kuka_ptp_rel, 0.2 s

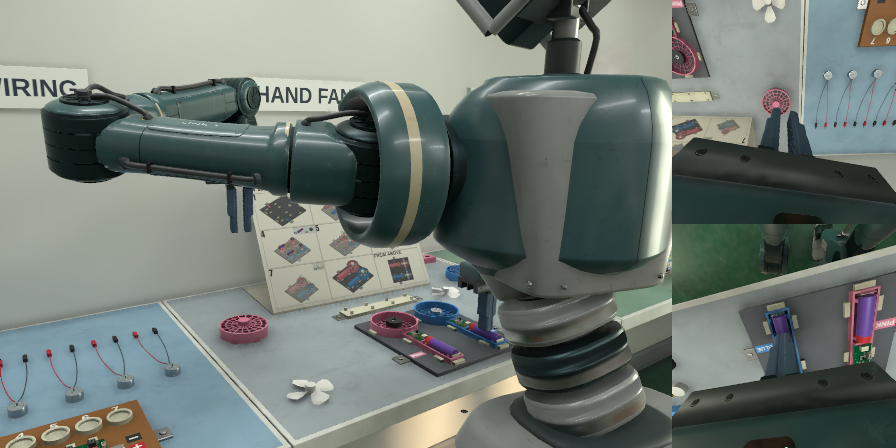R joints 94 31 -120 131 -106 67 -93, 283 -101 40, 0 0 -100, -26 97 0, 0. L joints 106 73 -92 117 100 -99 44, 379 328 231, 1 0 -100, 0 100 0, 12. Torso joints 385. Base. Camera -486 440 417, 93 -30 -21, -31 -95 1

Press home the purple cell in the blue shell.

R: PTP_REL {A1 1.40, A2 0.42, A3 1.21, A4 1.28, A5 1.78, A6 1.00, A7 0.11}
L: PTP_REL {A1 0.03, A2 0.27, A3 0.03, A4 0.27, A5 -0.01, A6 0.03, A7 0.01}
